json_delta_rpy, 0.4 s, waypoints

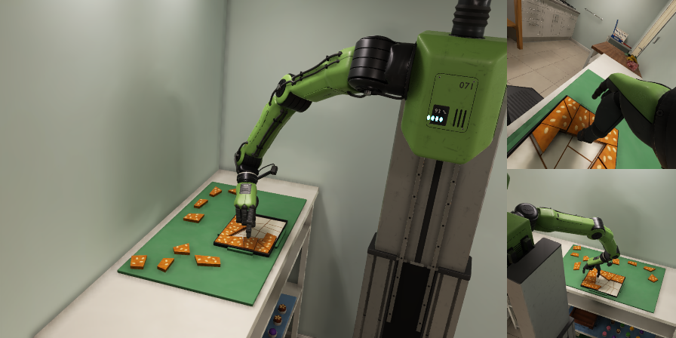R -64 -484 921, 10 16 -98, 96 26 14, 52, tips 15 1 124, 15 92 125, 6 43 72, -10 40 64. Base. Camera 1148 16 1618, -86 -36 -36, -41 91 7

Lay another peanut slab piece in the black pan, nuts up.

{"arm": {"position": {"x": 0.4, "y": 0.1, "z": 2.0}, "rotation": {"roll": 0.6, "pitch": -0.1, "yaw": -0.3}, "thumb": {"thumb_x": 0.0, "thumb_y": 0.4, "thumb_z": 0.0}, "index": {"index_x": 0.0, "index_y": 0.2, "index_z": 0.0}, "middle": {"middle_x": 0.0, "middle_y": 0.0, "middle_z": 1.5}, "ring": {"ring_x": 0.0, "ring_y": 0.0, "ring_z": 1.1}}}
